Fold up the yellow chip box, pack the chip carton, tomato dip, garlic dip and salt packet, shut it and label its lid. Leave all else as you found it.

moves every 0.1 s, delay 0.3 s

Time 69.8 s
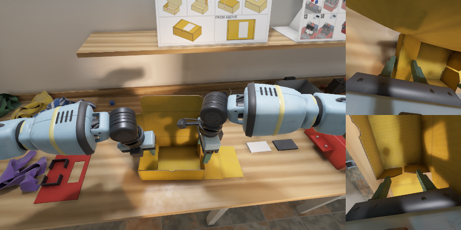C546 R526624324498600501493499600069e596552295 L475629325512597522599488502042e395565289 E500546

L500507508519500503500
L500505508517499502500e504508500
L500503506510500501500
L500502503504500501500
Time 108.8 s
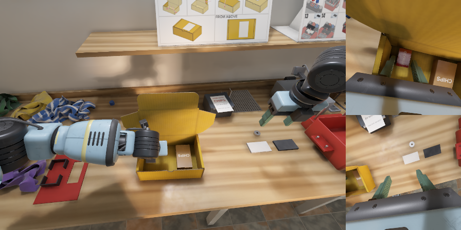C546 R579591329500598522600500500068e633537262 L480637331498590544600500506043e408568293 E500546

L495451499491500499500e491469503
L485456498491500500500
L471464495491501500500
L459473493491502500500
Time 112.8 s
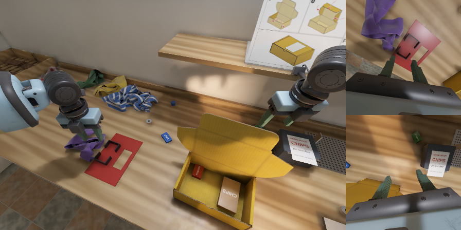C546 R579591329500598521600500500068e633537262 L429612329500600500600500500043e375551275 E500546

R518512501504519499500
R518511502504518498500
R517512503504518498500
R515512504505519497500
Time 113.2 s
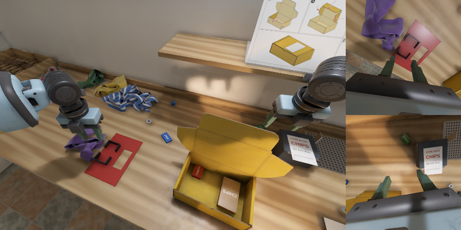C546 R587596330508596525596499474075e634539260 L429612329500600501600500500043e375551275 E500546

R511513505505518496500e496501507
R507514507505518496500
R504514510505518495500
R502516511504517494500
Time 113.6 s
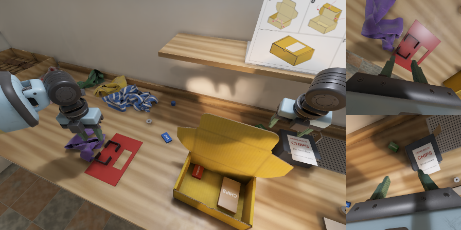C546 R594601331518594528585499447075e635542259 L429612329500600501600500500043e375551275 E500546

R500516512505517494500
R499516513505517494500
R498516513505517493500
R497516514505517493500e477507525
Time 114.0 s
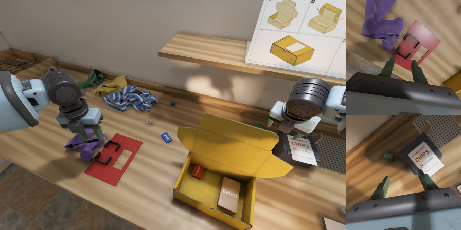C546 R596608335533591527567498426075e631543266 L429612329500600501600500500043e375551275 E500546

R499517517505517493500
R502518521504516494500
R507519528503511496500
R512518535502506497500
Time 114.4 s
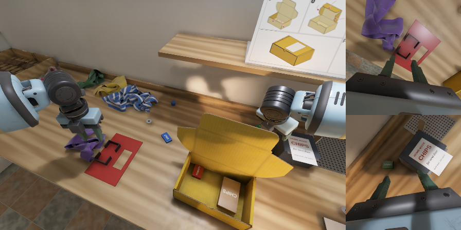C546 R596615341548585522545498411075e622547277 L429612329500600501600500500043e375551275 E500546

R515517537
R515514535e478509513
R510508522
R503502508
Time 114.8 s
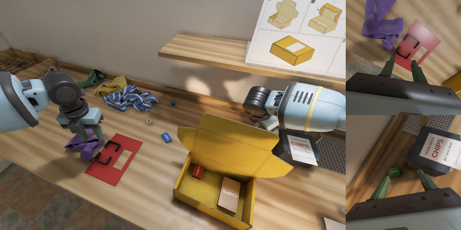C546 R598622351557580517529499404075e610553286 L429612329500600501600500500043e375551275 E500546

hold
hold
R500512500
R500523500500501500500
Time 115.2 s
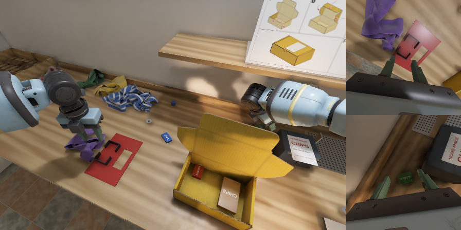C546 R603627363558580516527500404075e604556290 L429612329500600500600500500043e375551275 E500546

R500526499
R500521500
R500513500
hold
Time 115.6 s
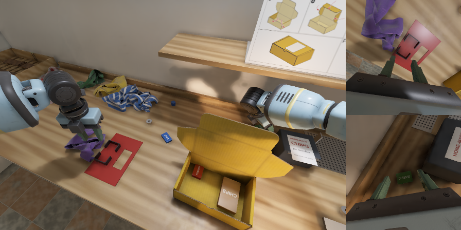C546 R603631363558580516528500404075e602559290 L429612329500600501600500500043e375551275 E500546

hold
R500500500
R500500500500500500496
hold
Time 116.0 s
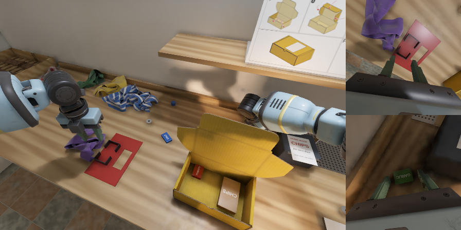C546 R603638363558580516527500404075e600563290 L429612329500600501600500500043e375551275 E500546

R500500500500500500496
hold
R500500500500500500496
hold
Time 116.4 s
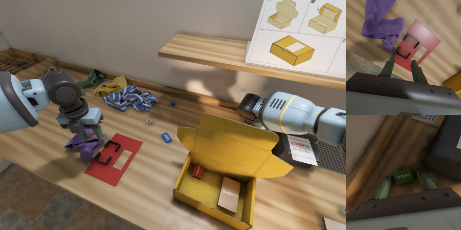C546 R603638363558580516527500404067e600563290 L429612329500600501600500500043e375551275 E500546

R500500500500500500496
hold
R500500500500500500496
hold
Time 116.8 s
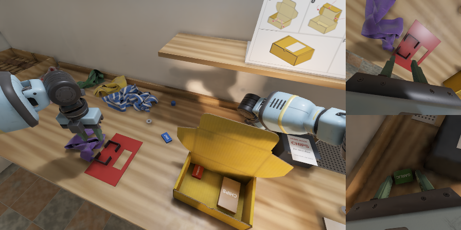C546 R603638363558580516527500404059e600563290 L429612329500600501600500500043e375551275 E500546

R500500500500500500496
hold
R500500500500500500496
hold
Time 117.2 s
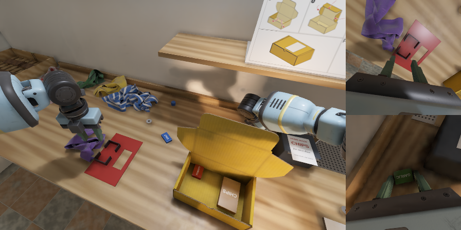C546 R603638363558580516527500404051e600563290 L429612329500600501600500500043e375551275 E500546

R500500500500500500496
hold
R500500500500500500496
hold
R500500500500500500505
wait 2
R500483499
R499467495e514478497
R493464483
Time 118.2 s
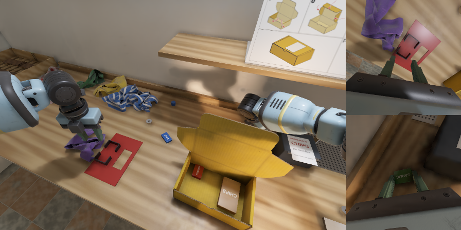C546 R603638363558580516527500404047e600563290 L429612329500600501600500500043e375551275 E500546

R487471468500500500500
R485475461499497501500
R486476460498493503500e528483481
R492479468496489504500
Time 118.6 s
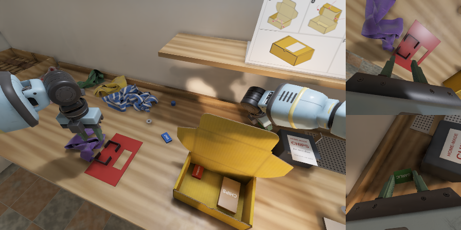C546 R602627360558580516527500404047e606556289 L429612329500600501600500500043e375551275 E500546

R498482477495486506500
R501484483495484507500
R502484486495483507500
R503484487495483506500
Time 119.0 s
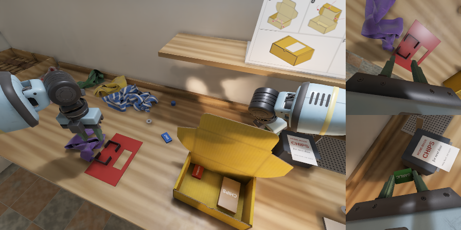C546 R596617344553582521537499407047e618548280 L429612329500600501600500500043e375551275 E500546

R503484488495484506500
R502486489496484506500
R501487490496483505500
R500489491497482503500
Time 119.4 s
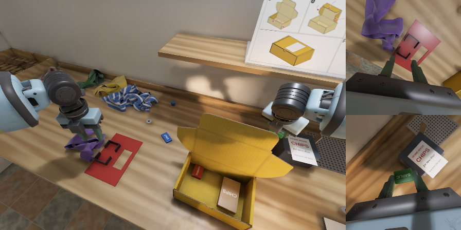C546 R597610337538588526560498420047e628544269 L429612329500600501600500500043e375551275 E500546

R498491493499482502500
R497493495499482502500e508495485
R496493496499482502500
R496494496500482501500
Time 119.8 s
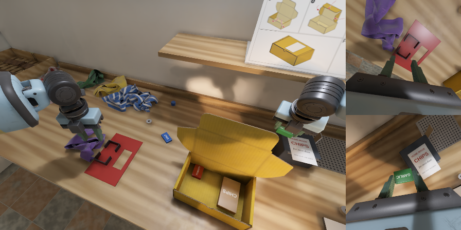C546 R597604332525592530579499439047e635543259 L429612329500600501600500500043e375551275 E500546

R496495497501482500500
R495496498501481500500
R495497498501482500500
R494497498502482500500
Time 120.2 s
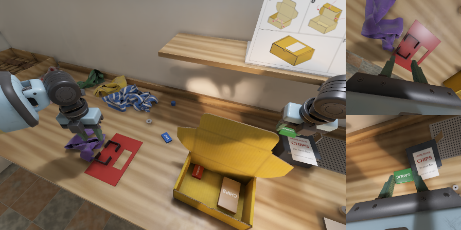C546 R596601330514593535593500463047e638541253 L429612329500600500600500500043e375551275 E500546

R494497499502483500500
R497498499501490500500
R499499500500497500500
R500500500
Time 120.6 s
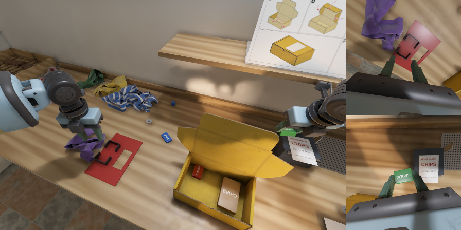C546 R593599329504592540600500490047e640542248 L429612329500600501600500500043e375551275 E500546

R500500500500500500500
B499500499
B494501491
B485503476
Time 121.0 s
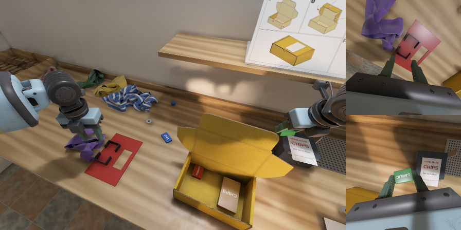C546 R592598329500591540600500500047e641542247 L429612329500600501600500500043e375551275 E500546

B474505459
B466507446
B461508438
B459508434
